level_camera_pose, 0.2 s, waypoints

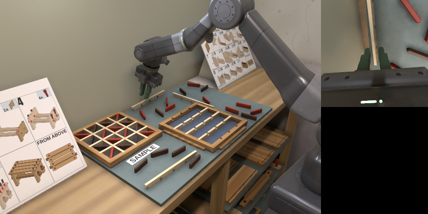R -75 506 1106, -23 96 18, 75 29 -60, 18. Base. Camera 575, -1 46 89, 100 1 0
R481627526477596518575529440018 B500500500

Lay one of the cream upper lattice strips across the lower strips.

R481628527476595519574531440018
